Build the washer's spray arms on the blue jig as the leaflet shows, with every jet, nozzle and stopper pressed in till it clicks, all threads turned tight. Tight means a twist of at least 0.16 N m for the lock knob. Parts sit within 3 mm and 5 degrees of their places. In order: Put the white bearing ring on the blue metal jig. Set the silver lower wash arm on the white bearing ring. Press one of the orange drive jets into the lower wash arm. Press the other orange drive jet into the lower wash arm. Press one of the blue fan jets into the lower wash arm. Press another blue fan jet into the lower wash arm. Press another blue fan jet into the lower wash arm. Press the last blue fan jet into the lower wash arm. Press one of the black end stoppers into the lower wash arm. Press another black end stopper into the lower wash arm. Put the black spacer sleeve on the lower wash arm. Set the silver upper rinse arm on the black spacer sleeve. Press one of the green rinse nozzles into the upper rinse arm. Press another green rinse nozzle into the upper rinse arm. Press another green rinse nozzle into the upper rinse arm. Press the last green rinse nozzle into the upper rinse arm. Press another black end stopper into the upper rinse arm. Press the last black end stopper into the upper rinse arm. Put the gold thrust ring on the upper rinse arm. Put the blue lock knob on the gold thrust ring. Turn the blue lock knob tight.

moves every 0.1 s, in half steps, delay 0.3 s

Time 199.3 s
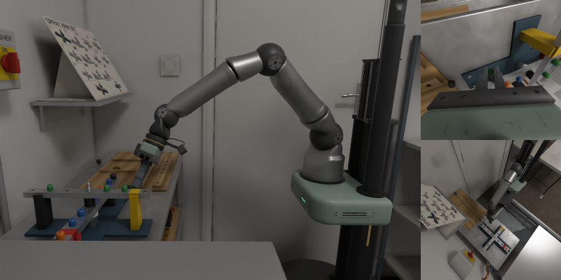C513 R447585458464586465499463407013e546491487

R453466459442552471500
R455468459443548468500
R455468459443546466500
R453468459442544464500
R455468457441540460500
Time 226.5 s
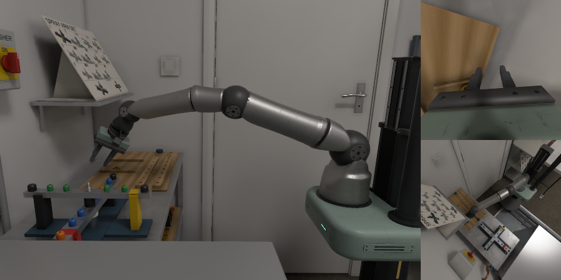C513 R402582510444582515422455456040e520523473

R510516566529478484500
R506510544520486488500
R504504522510494493500
hold
R499500498500500500500
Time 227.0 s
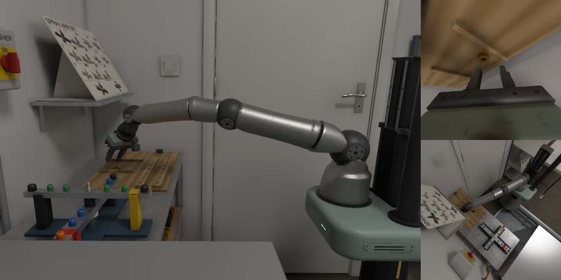C513 R406588537453582533436495423040e518533485

hold
R500504500
R501514502
R501526504
R501530502
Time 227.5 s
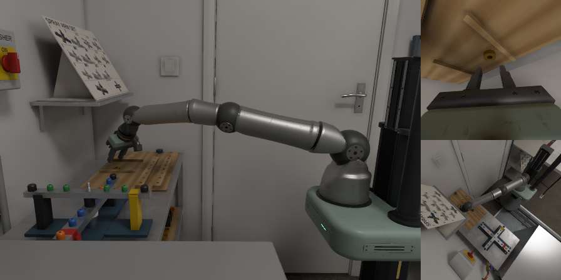C513 R407589539455582535439500421040e518536487

R500526500
R500522500
R500518500
R500510500
hold
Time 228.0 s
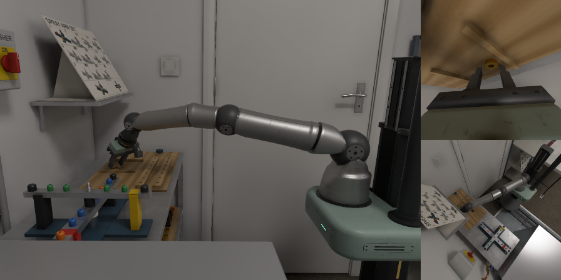C513 R407595540455582535438500421040e517538487

R500500500500500500461
hold
hold
hold
hold
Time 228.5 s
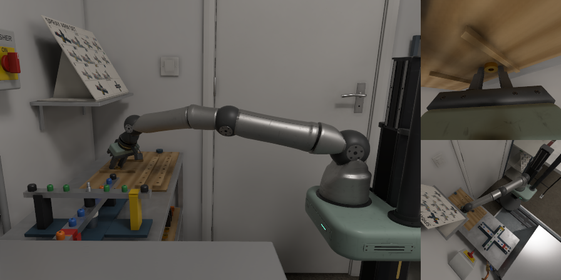C513 R407597540455582535439500421031e517539487

hold
R500482500
R500460494500498500500
R505452467499492498500e506456469
R509460437499486498500e510434445
R513466413499482498500e515424436
R517470398497478497500e522426436
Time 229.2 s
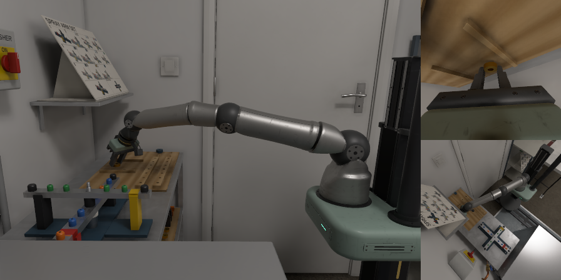C513 R407591539454582534440500420027e517536486

R517472389496476495500
R519472389499476496500
R519472389499474496500
R518472387499474496500
R517474389499476498500
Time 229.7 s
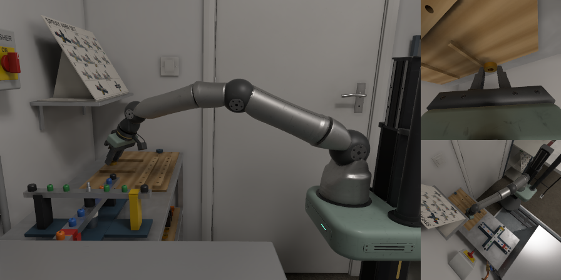C513 R411584515451584525455500411027e523517470

R516474387498476501500
R517472389498476501500
R517472391500474500500
R517474389500474500500
R517472389498476501500
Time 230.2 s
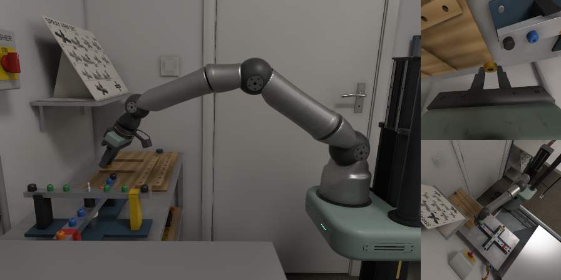C513 R416576484448584512477500403027e532503458

R516472387498476501500
R517472389501476502500e524484468
R517474389501474504500e524486468
R516476394499476504500e520488474
R514478407499480502500
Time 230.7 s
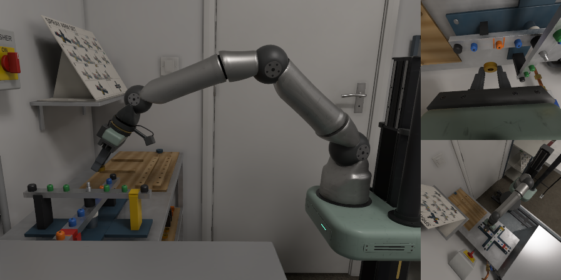C513 R421568450446584497504499400027e540495450

R512480424499482502500
R510486445499488502500
R506490463501492502500
R502496479
hold
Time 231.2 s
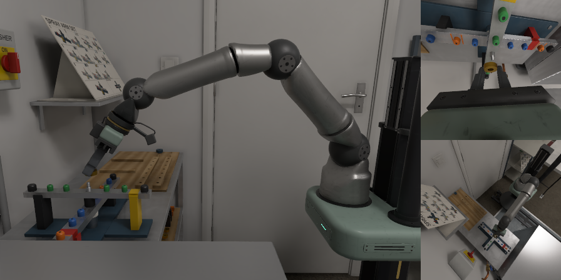C513 R425561425445582486523500403027e545492443

hold
hold
R493512510498500501500
R487524520
R488532518
R494530508
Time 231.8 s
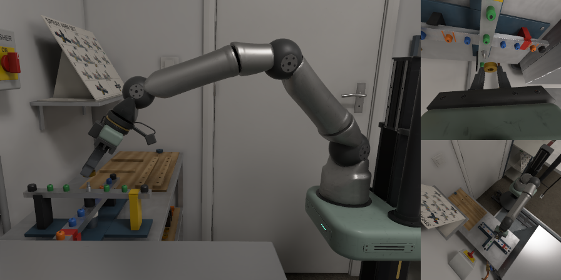C513 R426561421444582485526500403027e546492442

R497528503
R501526502
R502522499
R500518500
R500510500
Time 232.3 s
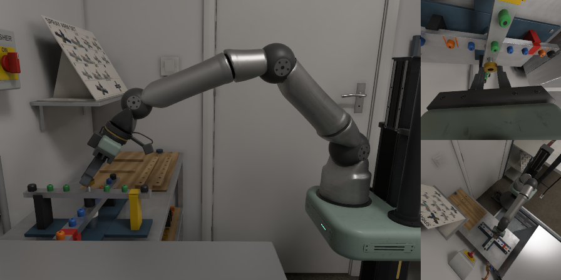C513 R423568424444582484526499403027e542494444

hold
hold
R500500500500500500510
hold
hold
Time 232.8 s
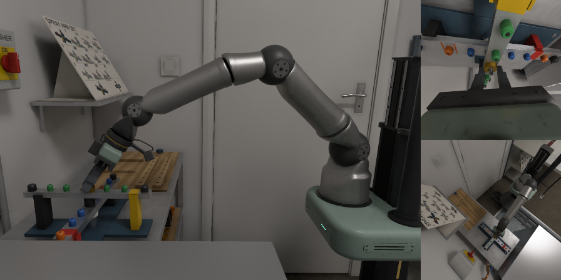C513 R423572424444582485526499403027e541495444

hold
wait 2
R500478500
R499460504
R502456520506496500500
R504468545512490499500
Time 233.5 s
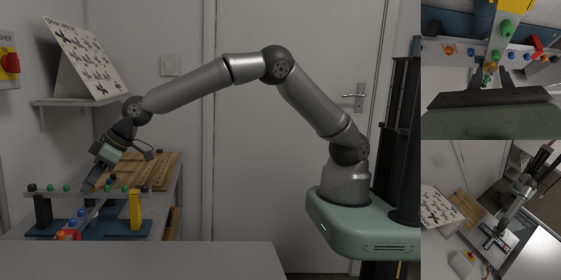C513 R423572424444582485526499403037e541495444

R509486576521482500500
R511508605529476500506
R512518617531472500500
R511518622531472500500e500488544
R513516621533472499500
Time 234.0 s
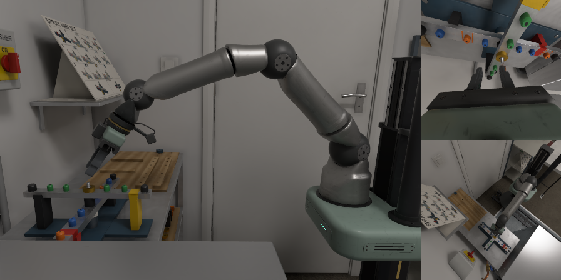C513 R424563431445582487531506405037e544491449

R512516619532472497500
R513516621532472495500
R513520621532470495500
R512518619532470495500
R511516622531472493500
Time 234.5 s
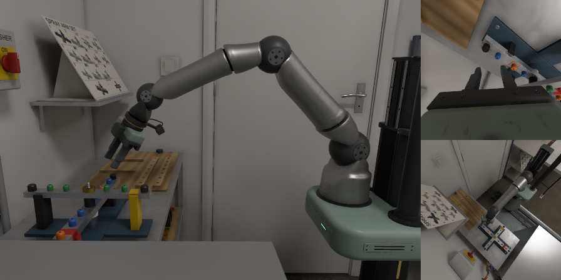C513 R428568468447585499557535425043e543488462

R513518621531472491500
R513518621531472491500
R510516620531470491500
R510516620530470489500
R513518621530472489500e491522548
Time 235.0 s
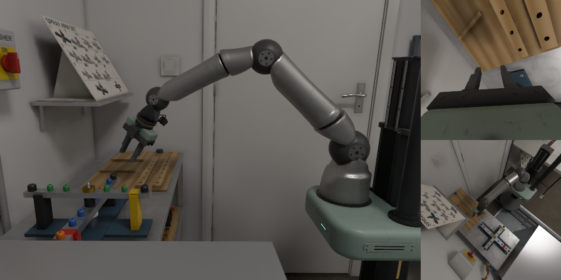C513 R431573501451587511576549457043e542489476

R513516621528472488500e491526548
R511516622528470488500
R513518621530470488500
R512518619529472486500
R512516619529472484500
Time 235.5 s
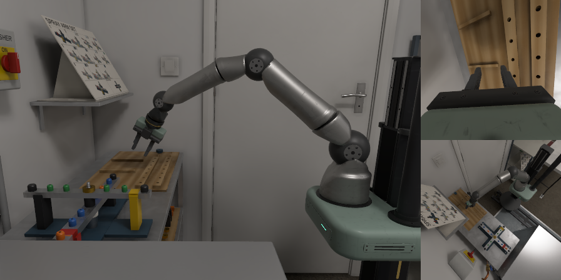C513 R434578531455586522587548491043e539495491

R513516621527472484500
R512516619527472484500
R512518619526472482500
R509516616526472482500
R511516605522476483500
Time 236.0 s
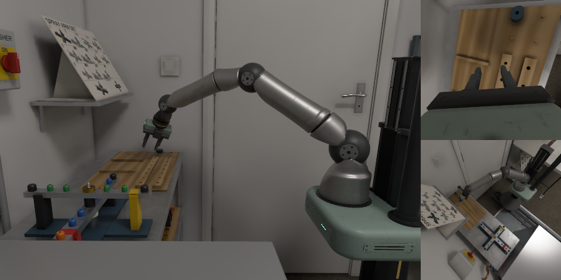C513 R437582569460585534590530532043e537506507

R510512587519480486500
R505508563514486490500
R503506541509492493500
R502504520505496496500
hold
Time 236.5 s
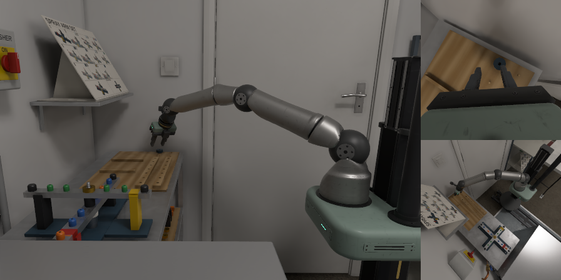C513 R440587598464583543582506557043e536525523

hold
R500500500
hold
R500510500
R499528502
R499538502
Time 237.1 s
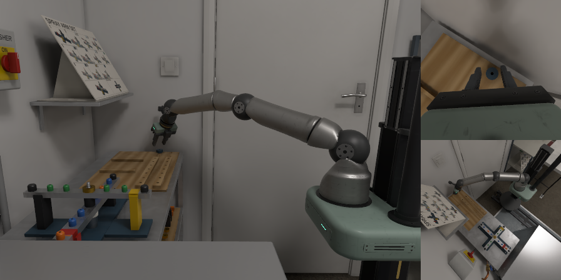C513 R441588604465582545580501560043e535531525

R501536502
R500522500
R500512500
hold
hold
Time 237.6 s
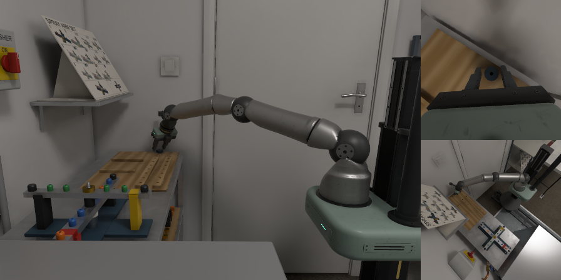C513 R441594604465582545580501560043e534534526

R500500500500500500460
R500500500500500500460
R500500500500500500467
hold
hold
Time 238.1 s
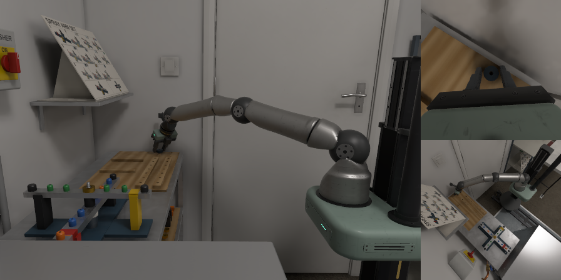C513 R441596604465582545580501560033e534535526

hold
R499478498
R500458492
R498456463500496500500
R495466431
R495474402499494498500
R496480387499492498500e503414429
